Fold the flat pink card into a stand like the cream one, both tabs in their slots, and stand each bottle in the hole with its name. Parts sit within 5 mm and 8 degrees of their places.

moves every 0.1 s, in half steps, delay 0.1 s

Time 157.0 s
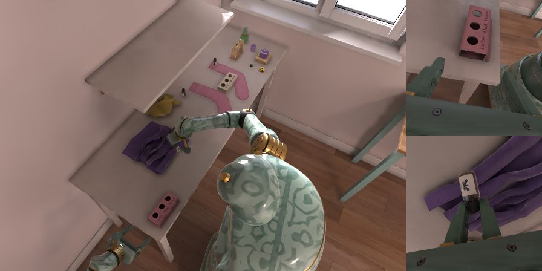C556 R470781424468592521421486440018e555745436 L443785322544557569584500446082e462744227

R480488400534484529500
R490492399532486525500
R497496399530488524500
R499500398528488523500
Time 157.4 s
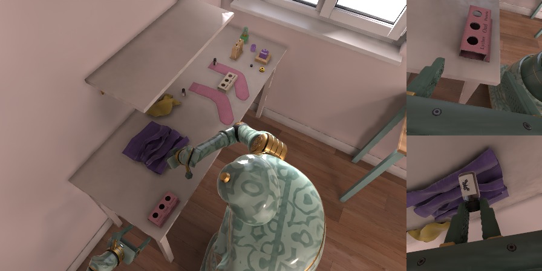C556 R465779402446575539432489428018e549757425 L443785322544557569584500446082e462744227

R502502397526488522500
R505500396527488521500
R506500399527488521500
R504506410521488519500
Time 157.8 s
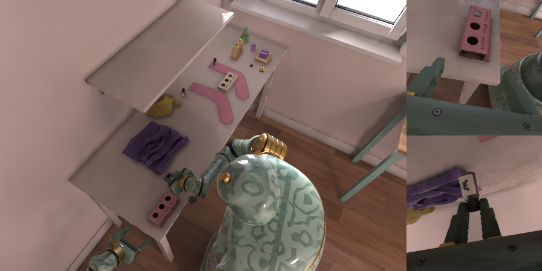C556 R465779379432555548440495420018e543767409 L443785322544557569584500446082e462744227

R503512428517490515500
R503516460511496509500
R501516487
R500510500
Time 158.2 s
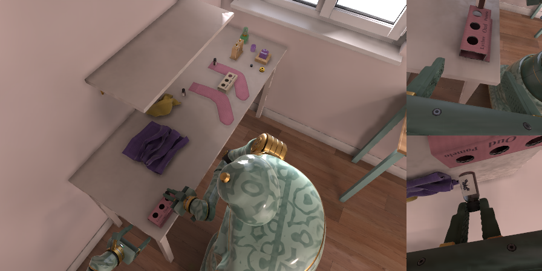C556 R465782363424540551445500417018e540772399 L443785322544557569584500446082e462744227

hold
hold
hold
R500502500
R499506502
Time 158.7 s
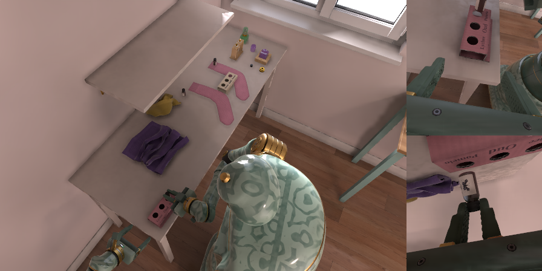C556 R465783363424540550445500417018e540771399 L443785322544557569584500446082e462744227

R497508501
R497508501
R500508500
R500510500
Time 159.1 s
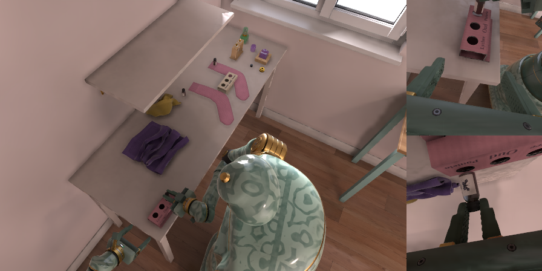C556 R465785363424540551445500417018e539771400 L443785322544557569584500446082e462744227

R500510500
R500510500
R502510501
R502510501
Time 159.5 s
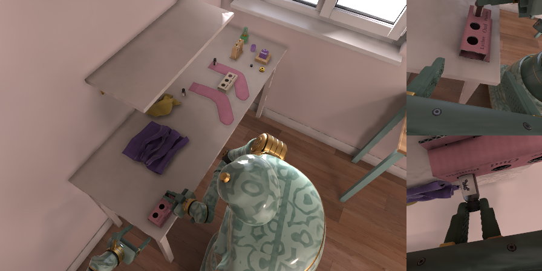C556 R465787363424540551445500417018e539771400 L443785322544557569584500446082e462744227

R503510499
R501510498
R500510500
R500508500
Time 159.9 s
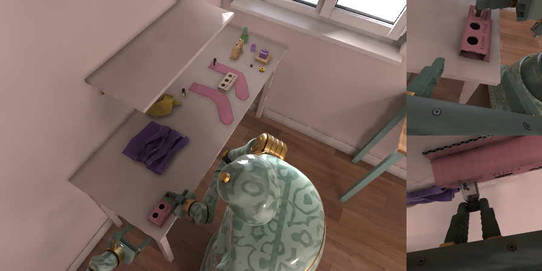C556 R465790363424540551445500417018e540771400 L443785322544557569584500446082e462744227

R502508501
R502510501
R500508500500500500516
hold
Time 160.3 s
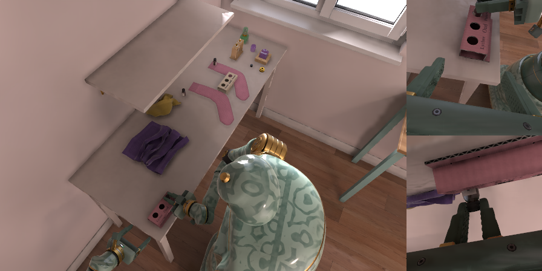C556 R465792363424540551445500417018e540771400 L443785322544557569584500446082e462744227

hold
hold
hold
hold
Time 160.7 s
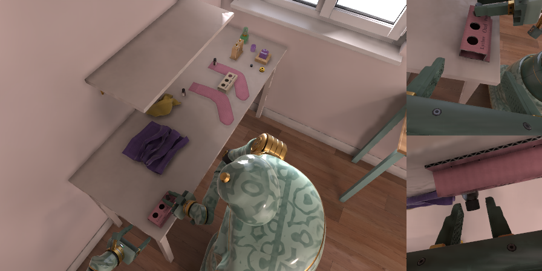C556 R465792363424540551445500417034e540771400 L443785322544557569584500446082e462744227

R502484501 L502498497
R501466505495500501503 L502496492499498502497
R502456532469506501500e512486535 L502494485497498501500
R502450559442514503500e528476563 L502492480495496501494
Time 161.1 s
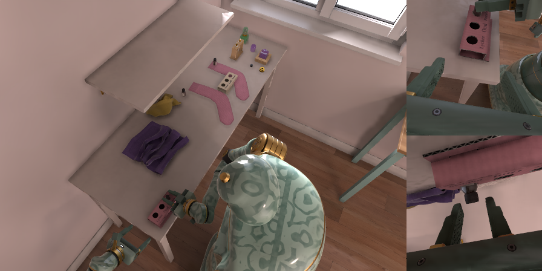C556 R465789364424541550445498417035e540771401 L443785322543558569585500447081e463744226

R503452571425522509500e541474568 L505490475494494503500
R501460570420530511500 L506488466494494503495
R496470551421542512500 L506484457494494503500
R492482530427554510504 L507482453494492503496
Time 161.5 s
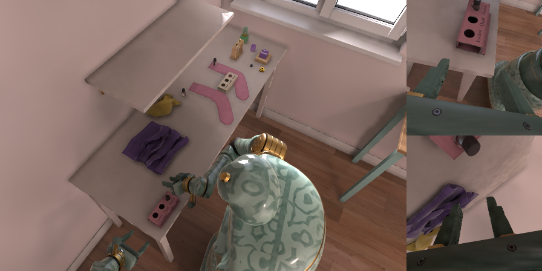C556 R465779378427559535435455439037e549766414 L443783316540562568587499450070e464741220

R489490515432562509500 L508484451491492504500
R487492506436566507500 L506484450491492504495
R487496502437568505500 L506482450491492504500
R488496500439570506504e475530384 L508482451491492504495
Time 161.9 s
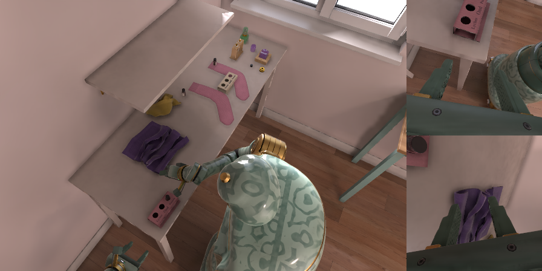C556 R463776383436571530426432504041e550774400 L444779305533567566590499456061e468735209

R488494497439568506500 L508484451491492504500
R488494497437568505500 L507484453491492504496
R487494499437568505500e462496390 L506484457492494502500
R486494496439568506504e462488434 L506486462494494503500
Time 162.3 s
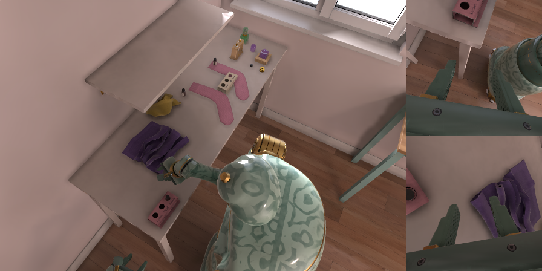C556 R460775383447582522450449569045e544778374 L445776294526573563593500462052e473728200

R486494496440566507500e464488474 L505490468494494503500
R487492499444560504500e471492495 L504492477495496501497
R489494498459544504500e480494502 L502494485
R492494498475528504500e492496507 L501496491
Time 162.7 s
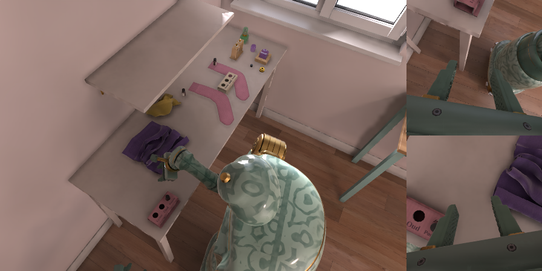C556 R457774382451587506499492600049e535776366 L446773286522576561594500466049e477722195

R498496499487514502500e497498505 L502498497500500500500
R500498500 L501498498
hold
hold
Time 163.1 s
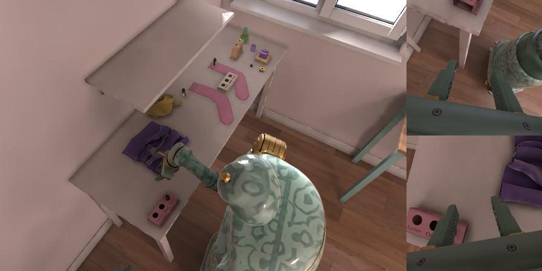C556 R456774382450587504508500600049e535775366 L446773286522576561594500466049e478721195

hold
Re502502520 L502498501
Re505504540
Re505502540
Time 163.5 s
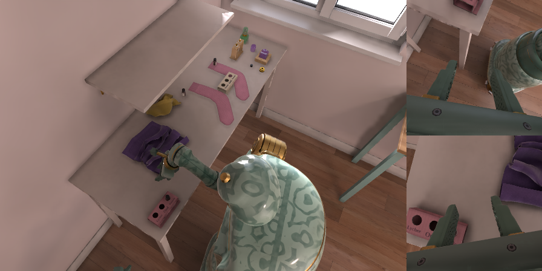C556 R456773382450587504508500600049e535776368 L446773286522576561594500466049e478721195

hold
hold
hold
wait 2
B501496498
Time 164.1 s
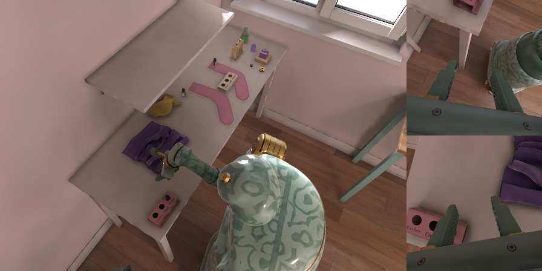C556 R456773382450587504508500600049e536776373 L446773286522576561594500466049e478721194

B502490495
B504483492
B505476488
B506470484
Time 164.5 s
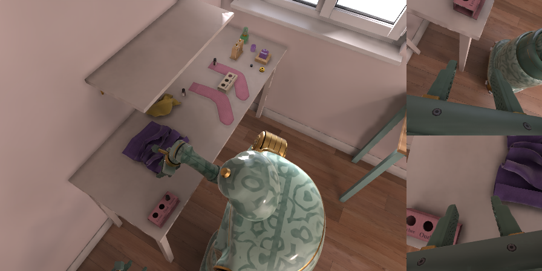C556 R458773387450587505509500600049e537776378 L446773291523576560594500465049e477721200

B507464481
B509458479
B510452476
B511447474
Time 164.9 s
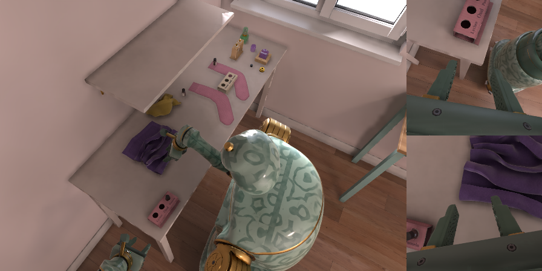C556 R465773409451587507515500599049e543776395 L448773313526576559591500460049e473721220

B511443471
B512439469
B512436468
B513434467
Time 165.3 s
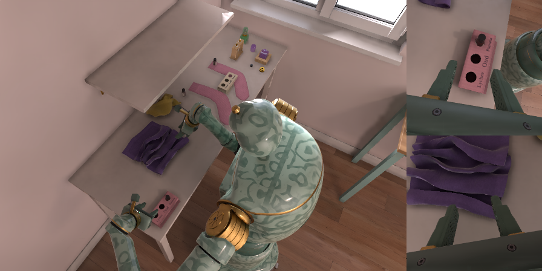C556 R478773442451587512523500597049e555776421 L453773348531576556588500452049e470721254

B513432466
B513431465
B513431465
B513431465
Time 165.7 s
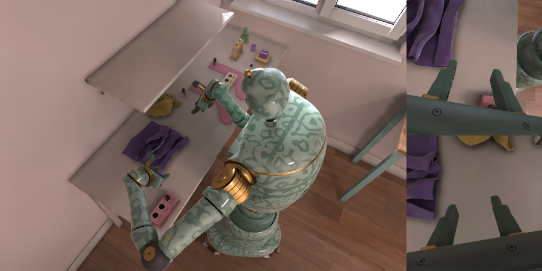C556 R498774480453587517533500594049e573776451 L463773390537576553582500443049e470721294

B513432466
B513434467
B513437468
B512440469
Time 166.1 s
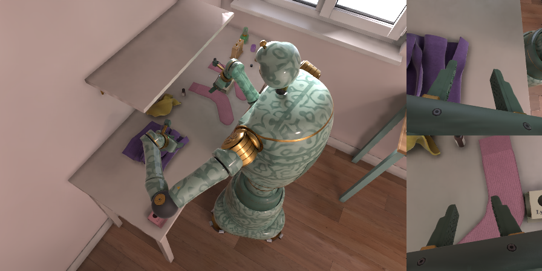C556 R522774516455587521543500590049e593776479 L478773430542576548575500434049e474721333

B511443471
B510448474
B509453477
L499500497 B509459479
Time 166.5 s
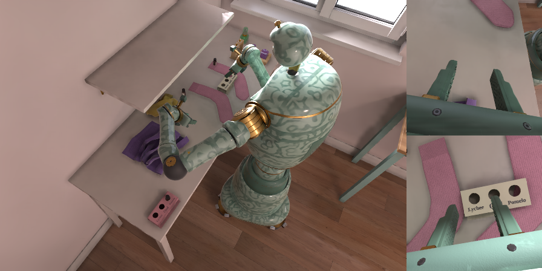C556 R545774544457587525551500586049e612776501 L494773462547577544569500428049e481721366

B508465482
B506471485
B505477488
B503484492
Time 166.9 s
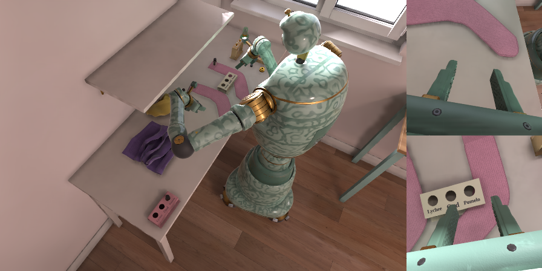C556 R561774561458587528556500583049e626776514 L505773482549577542565500424049e487721387

B502491496
hold
hold
hold
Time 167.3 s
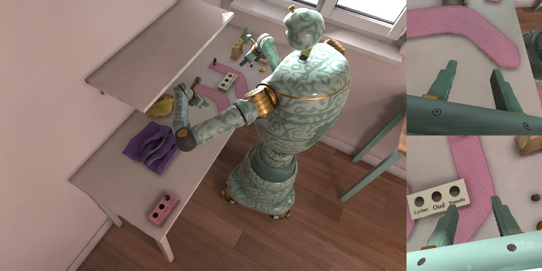C556 R566773565459587528557500582049e630776517 L508773487550577541564500423049e489721393

hold
hold
R492502507 L492504509
R477508516 L480510523
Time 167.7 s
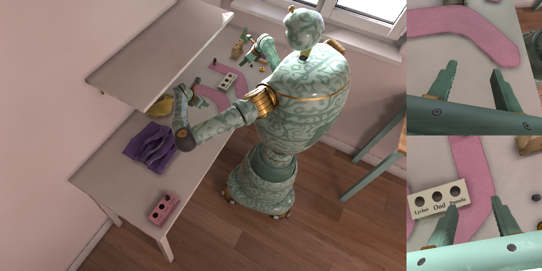C556 R566773565459587529557500582049e630776517 L508773487550576541564500423049e489721393

R456516532 L461518547
R439522545 L446526565
R427524554 L435530576
R422526559 L430530580
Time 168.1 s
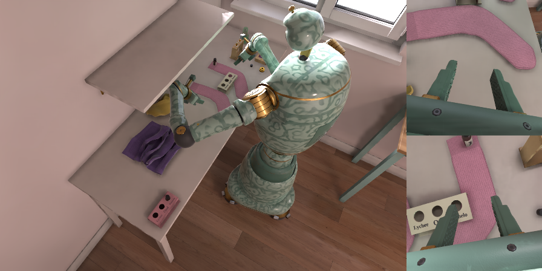C556 R556777572459587528557500582049e627773525 L500777497550576541564499423049e487728403

R418522561 L428526583
R418520561502502501500 L428524583501498503500
R422518559 L432522581
R430514552 L437518572
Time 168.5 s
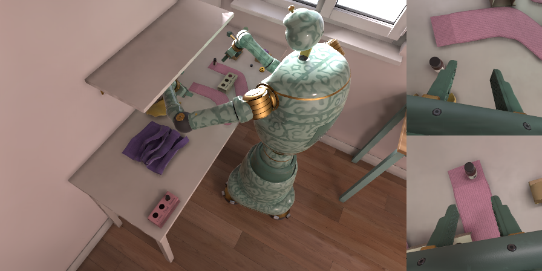C556 R539783585460587529558500582049e619764537 L485783515551576541563499423049e486733426

R451508536 L455510553
R471502522 L472504532
R486498508 L487502514
L495500504
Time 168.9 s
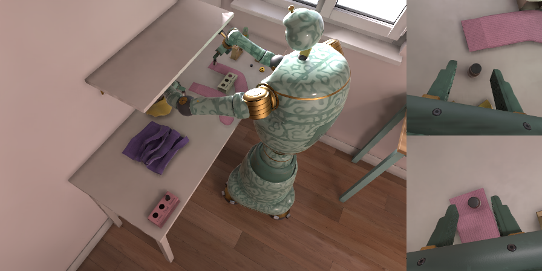C556 R527785594460587529558500581049e611755543 L476786528550576541564500423049e489731446

L500500500
hold
R503502499 L501500498
R503508495 L505504491
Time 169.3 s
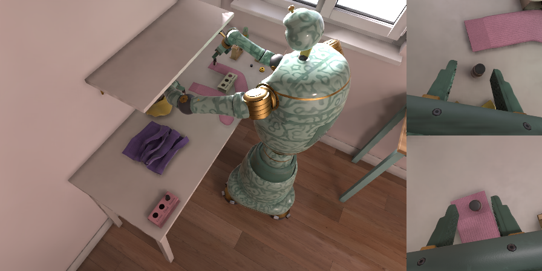C556 R527785595459587529558500582049e611754544 L475786528549576541564500423049e489731447

R504516493 L511508485
R499524497 L517516491
R493530505 L519524504
R488528509 L518526513
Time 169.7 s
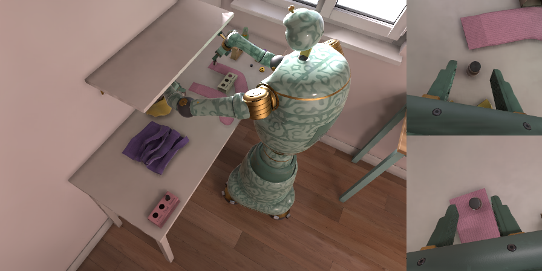C556 R527789594459587529558500582049e611755543 L477788526549577541564500423049e489733443

R489524507 L515522511
R493516505 L510516506
R496508502 L509508505
R497504501
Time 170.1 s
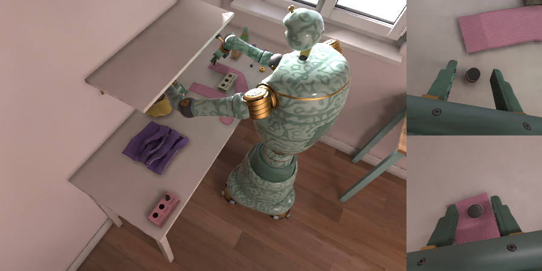C556 R524794596459587529558500582049e610753544 L480793528549576541564500423049e491735445

R500500500
hold
R501498498500500500462 L500498500500500500461
hold
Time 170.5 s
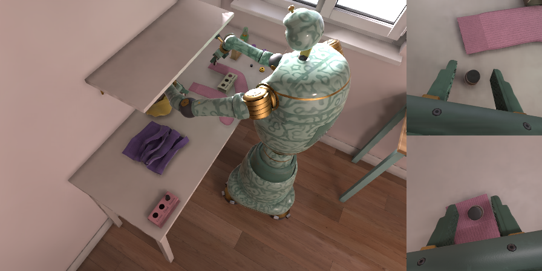C556 R524795596459587529558500582049e609753544 L481794529549576541564500423049e491736446

hold
L501500498
hold
R502500501500500500493 L501500498500500500493
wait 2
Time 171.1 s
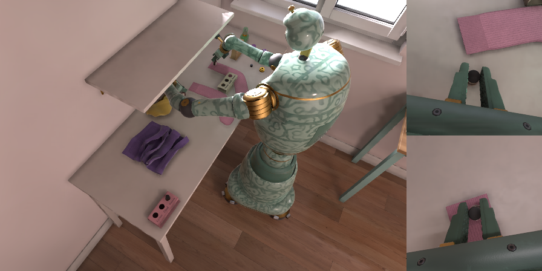C556 R524795596459587529558500582017e609753544 L481794529549576541564500423017e491736446

hold
R504482498500500500500 L498482496
R508462493 L498462492
R524438482 L508438479
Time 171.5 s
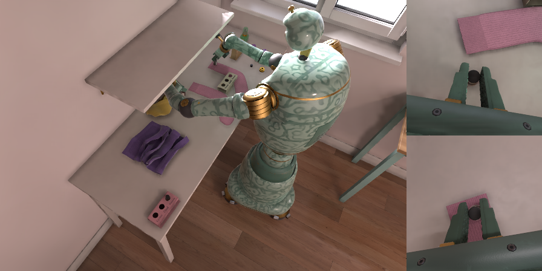C556 R525792596459587529558500582017e609753544 L480791528549577541564500423017e490735445

R546426469 L523426460
R574446453e546548476 L549446436
R595476440 L573476418
R604490433 L585488410
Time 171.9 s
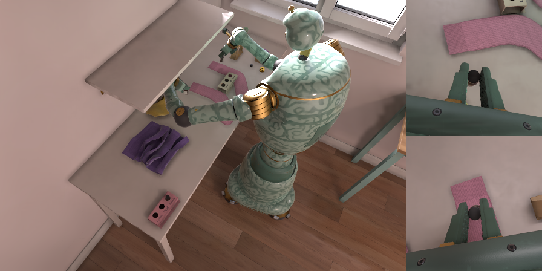C556 R537780587459586529558500582017e616760540 L487780518549577542564501424017e486732430

R607490433 L586488409
R600482436 L581480413
R592474442 L571474421
R569476457 L553476441
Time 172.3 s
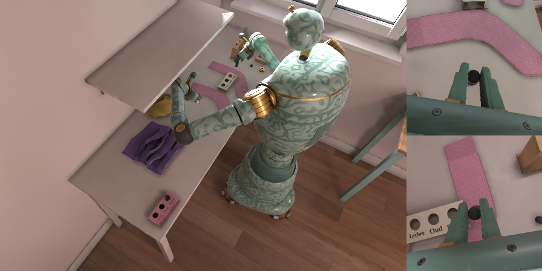C556 R559777573459586529558500582017e629773527 L504776498549577542564501424017e487729406

R543484474 L532484461
R519494488 L515492483
R505498496
hold
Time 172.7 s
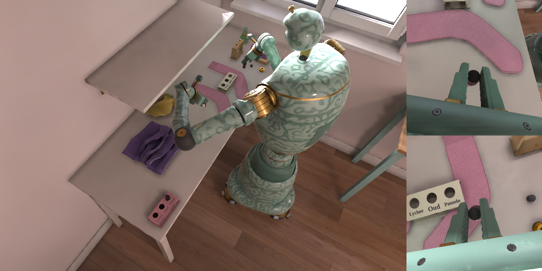C556 R567774568459587529558500581017e631776519 L510773491549577541564500423017e488724396

L501500498
L501500498
B499502502
B498507504
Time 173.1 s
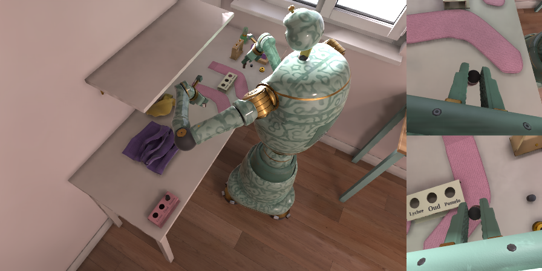C556 R567774567459587529558500582017e631776519 L510773491549577541564500423017e488724396

B497512507
B496516510
B495521513
B494525515
